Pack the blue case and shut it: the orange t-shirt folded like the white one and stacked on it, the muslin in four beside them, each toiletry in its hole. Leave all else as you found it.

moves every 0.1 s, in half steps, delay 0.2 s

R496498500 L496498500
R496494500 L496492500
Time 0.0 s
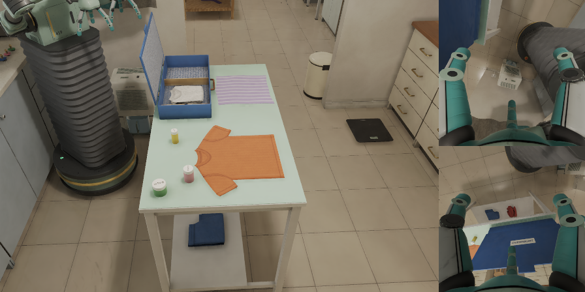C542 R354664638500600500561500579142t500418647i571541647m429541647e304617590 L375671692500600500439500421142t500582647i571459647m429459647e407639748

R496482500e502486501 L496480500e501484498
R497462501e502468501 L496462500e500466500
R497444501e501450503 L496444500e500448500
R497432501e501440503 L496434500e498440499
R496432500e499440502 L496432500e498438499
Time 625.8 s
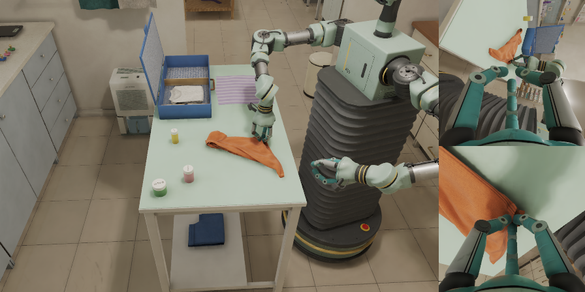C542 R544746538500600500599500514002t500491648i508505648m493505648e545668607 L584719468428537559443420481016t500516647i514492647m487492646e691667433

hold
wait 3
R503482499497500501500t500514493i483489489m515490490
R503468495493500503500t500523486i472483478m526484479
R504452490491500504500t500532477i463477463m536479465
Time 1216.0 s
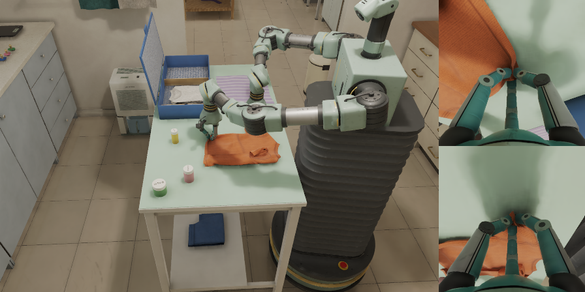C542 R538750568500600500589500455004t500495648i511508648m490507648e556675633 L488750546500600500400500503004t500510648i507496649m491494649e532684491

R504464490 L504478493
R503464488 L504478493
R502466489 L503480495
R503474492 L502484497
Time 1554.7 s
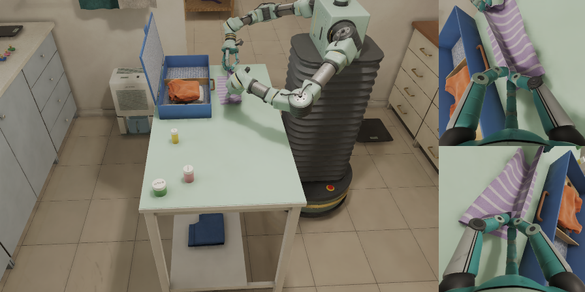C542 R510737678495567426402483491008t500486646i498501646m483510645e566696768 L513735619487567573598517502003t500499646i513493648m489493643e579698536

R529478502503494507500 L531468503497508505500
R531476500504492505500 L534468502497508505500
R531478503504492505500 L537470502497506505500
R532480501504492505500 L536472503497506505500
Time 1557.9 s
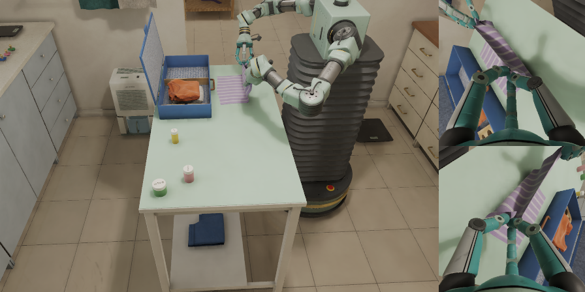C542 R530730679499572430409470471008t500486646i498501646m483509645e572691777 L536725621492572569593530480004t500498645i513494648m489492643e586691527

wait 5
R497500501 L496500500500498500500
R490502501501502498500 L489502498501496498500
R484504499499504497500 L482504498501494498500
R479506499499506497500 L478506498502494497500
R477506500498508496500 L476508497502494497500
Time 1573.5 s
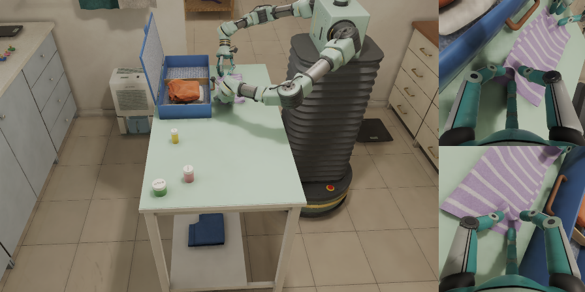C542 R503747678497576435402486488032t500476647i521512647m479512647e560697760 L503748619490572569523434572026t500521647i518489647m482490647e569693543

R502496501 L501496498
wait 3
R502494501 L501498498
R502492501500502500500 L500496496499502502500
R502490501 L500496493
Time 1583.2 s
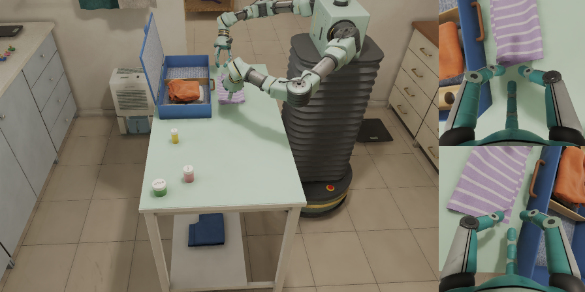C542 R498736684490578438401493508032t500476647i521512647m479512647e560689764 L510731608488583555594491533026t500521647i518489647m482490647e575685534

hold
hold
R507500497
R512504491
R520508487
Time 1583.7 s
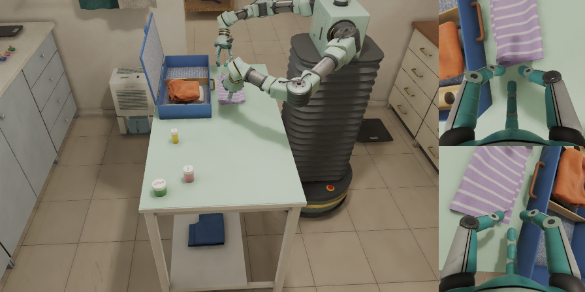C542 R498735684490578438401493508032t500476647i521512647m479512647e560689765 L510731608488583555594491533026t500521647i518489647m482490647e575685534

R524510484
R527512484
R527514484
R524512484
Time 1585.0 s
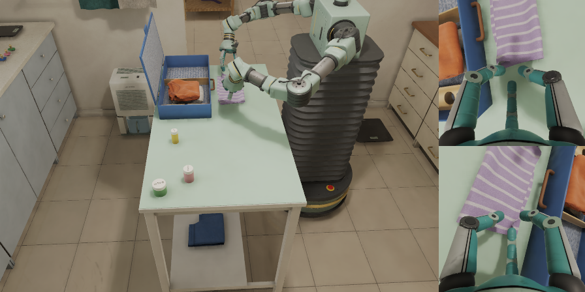C542 R505739679490578438401493508032t500476647i521512647m479512647e561691765 L510731608488583555594491533026t500521647i518489647m482490647e575685534

R514506492
R514508492
R511510493
R511510493
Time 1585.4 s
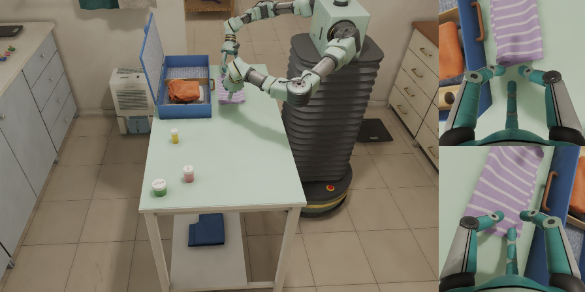C542 R507741677490578438401493508032t500476647i521512647m479512647e562692765 L510731608488583555594491533026t500521647i518489647m482490647e575685534

R509510494
R508510495
R505510496
R504512498
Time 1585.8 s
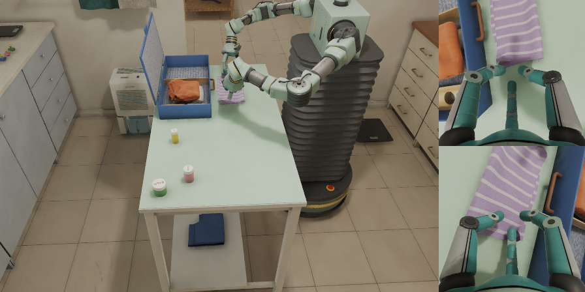C542 R508743676490578438401493508032t500476647i521512647m479512647e562693765 L510731608488583555594491533026t500521647i518489647m482490647e575685534

R500512500
R496514502
R491510504
R485508505
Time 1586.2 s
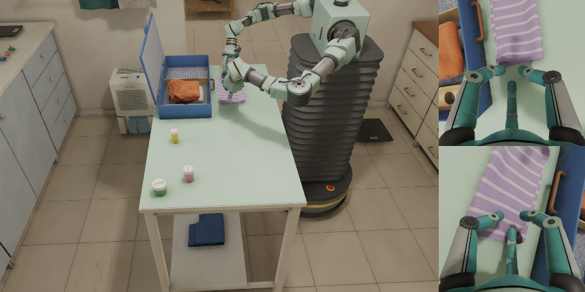C542 R509745676490578438401493508032t500476647i521512647m479512647e562695765 L510731608488583555594491533026t500521647i518489647m482490647e575685534

R482504503
R480500502
R479498503
R479496503
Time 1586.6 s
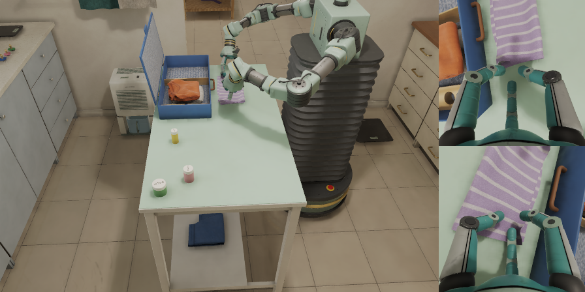C542 R506747676490578438401494508032t500476647i521512647m479512647e562696764 L510731608488583555594491533026t500521647i518489647m482490647e575685534

R477498502
R475498503
R475498503
R474496505
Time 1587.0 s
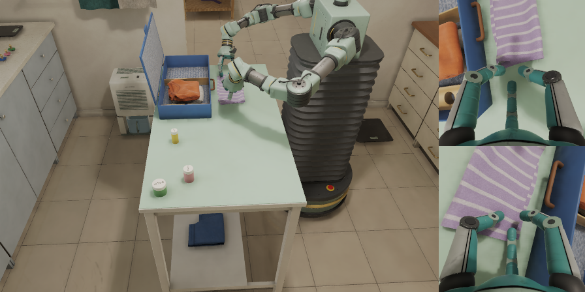C542 R502747677490578438401493508032t500476647i521512647m479512647e560696762 L510731608488583555594491533026t500521647i518489647m482490647e575685534

R474498505
R474498505
R479498503
R485496502
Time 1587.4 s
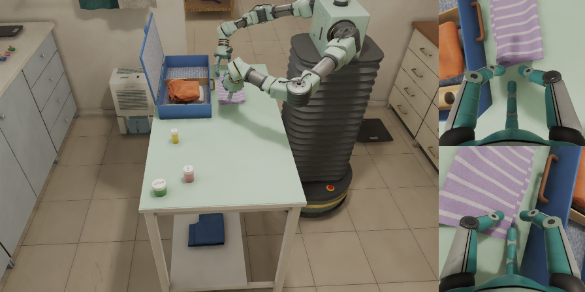C542 R497747678490578438401493508032t500476647i521512647m479512647e558696759 L510731608488583555594491533026t500521647i518489647m482490647e575685534

R493490503
R500482500
R504474500
R507470500
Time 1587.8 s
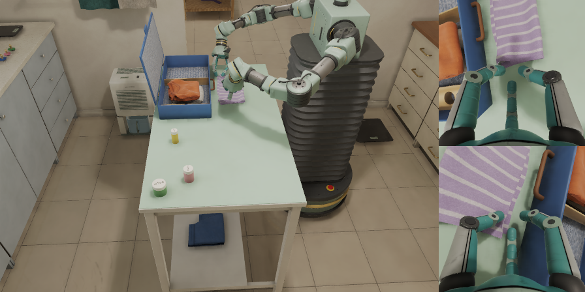C542 R495747678490578438401493508032t500476647i521512647m479512647e557695757 L510731608488583555594491533026t500521647i518489647m482490647e575685534

R507472500
R509476501
R510480499
R511480497
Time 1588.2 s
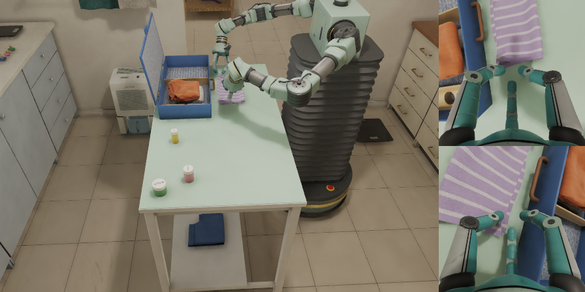C542 R495743678490578438401493508032t500476647i521512647m479512647e557693758 L510731608488583555594491533026t500521647i518489647m482490647e575685534

R512482496
R515482495
R516484493
R517484492
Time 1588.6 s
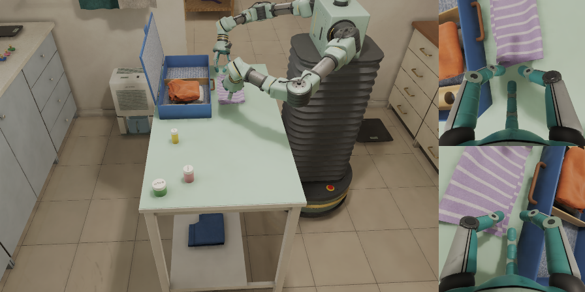C542 R497740677490578438401493508032t500476647i521512647m479512647e557692760 L510731608488583555594491533026t500521647i518489647m482490647e575685534

R517484492
R517486492
R517486492
R518488490
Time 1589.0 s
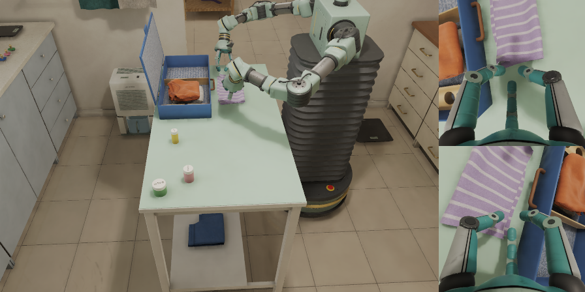C542 R499738676490578438401493508032t500476647i521512647m479512647e557691761 L510731608488583555594491533026t500521647i518489647m482490647e575685534

R518490490
R518490490
R518492490
R518492490
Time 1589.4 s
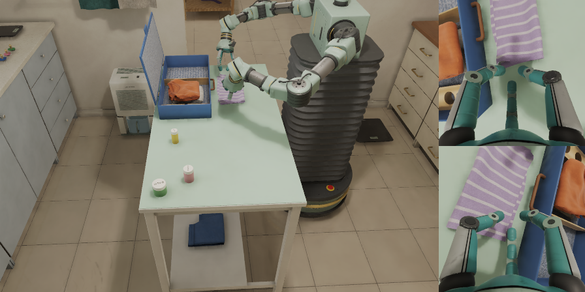C542 R501736674490578438401493508032t500476647i521512647m479512647e558690761 L510731608488583555594491533026t500521647i518489647m482490647e575685534

R518492490
R518492490
R517494492
R516496493
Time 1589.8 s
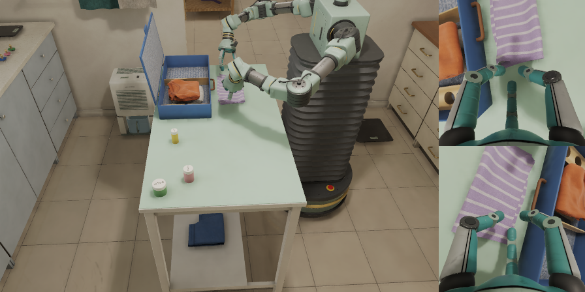C542 R504735673490578438401493508032t500476647i521512647m479512647e558690762 L510731608488583555594491533026t500521647i518489647m482490647e575685534

R510496495
hold
hold
hold
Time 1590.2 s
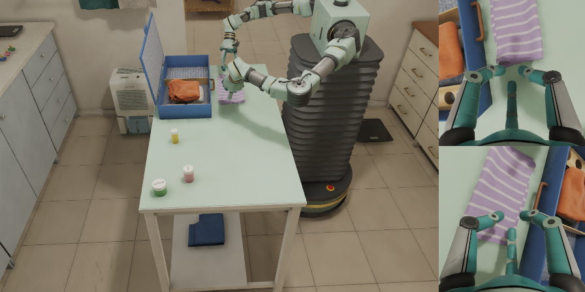C542 R506735672490578438401493508032t500476647i521512647m479512647e558690762 L510731608488583555594491533026t500521647i518489647m482490647e575685534

hold
R506498501503502499500t500492500i507504500m493504500 L503494502501504503500t500508500i507496500m493496500
R510498504506502499500t500491500i508505500m492505500 L502492504499510506500t500511500i509495500m490494500
R511498505508502498500 L503492507496516510500
R513496506508502498500i503502500 L502490508494518510500
R513496506509502496500 L501490510494520510500
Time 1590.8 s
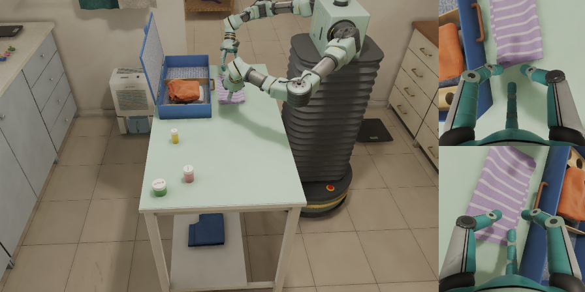C542 R506735672490578439401494509043t500470647i525515647m475515647e558689762 L510731608488583555595492532038t500528647i523487647m477487647e575685534

R513498506509504496500 L501488510495520511500
R513498506511504497500 L501490510495522511500
R513498506511504497500 L503488511494524513500
R515498507511504497500 L501488513493524515500
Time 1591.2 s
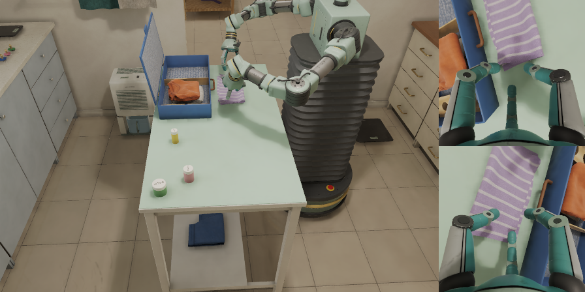C542 R508735673490581443401495510050t500467647i528516647m471517647e557687762 L510730609489584554598499521048t500532647i527484647m472484647e573684535

R515498507514504497500 L501488513493526515500
R516498508514504497500 L501488513493528515500
R515498507514504497500 L501488513492528516500
R515500507514504497500 L501488513492530516500
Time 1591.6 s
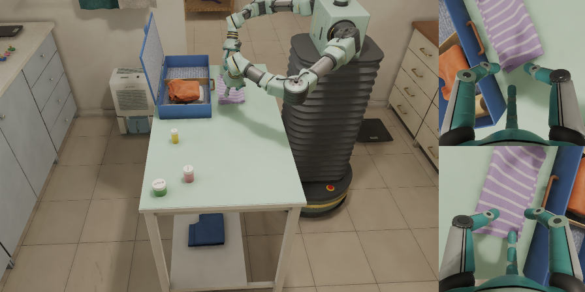C542 R510735674490585448401496512050t500467647i528516647m471517647e556685762 L510729611490585552599507508048t500532647i527484647m472484647e572684537

R516500505515504495500 L501488513492530516500
R517500506515504495500 L500488514492532516500
R517500506515504495500 L500488514491532518500
R515500507517504496500 L501488517491534518500
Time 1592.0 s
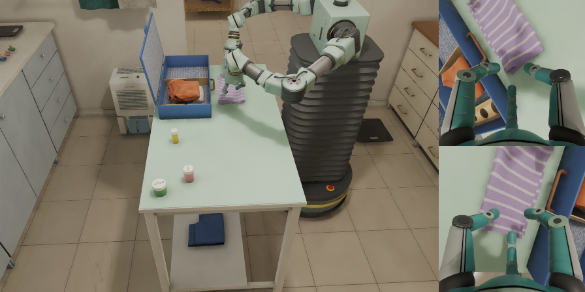C542 R512736675491589456401497514050t500467647i528516647m471517647e555682761 L510727613491586550598516491048t500532647i527484647m472484647e570683538

R516502505517504496500 L502488515490534520500
R516500505517504496500 L502490515490536520500
R516502505517504496500 L501490517492536521500
R515502507517504496500 L501492517493540519500
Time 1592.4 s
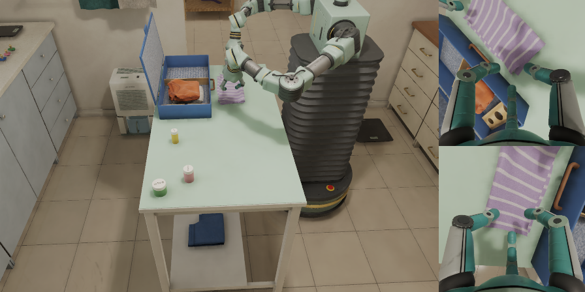C542 R514736676492593464401498516050t500467647i528516647m471517647e553679759 L510726615492587548593524472048t500532647i527484647m472484647e567683541

R515504507517502496500 L500492519493542519500
R515506507515502495500 L498492518491544518500
R516506505514502497500 L498490518491544518500
R515508507514502497500 L498490518491544518500
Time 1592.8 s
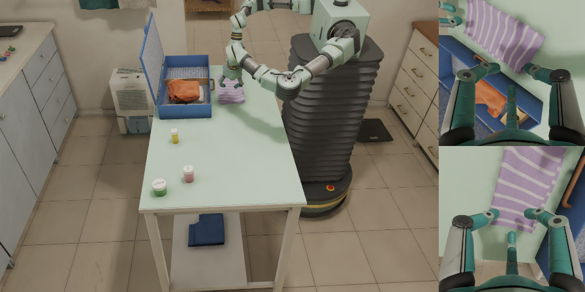C542 R517737677494596473402499518050t500467647i528516647m471517647e551676757 L510725618492589546581532451048t500532647i527484647m472484647e565683543

R515508507515502498500 L498490518493544519500
R515510507517502496500 L497492520493544519500
R516510505515500498500 L496494518493544519500
R514512504517502496500 L496494518493544519500
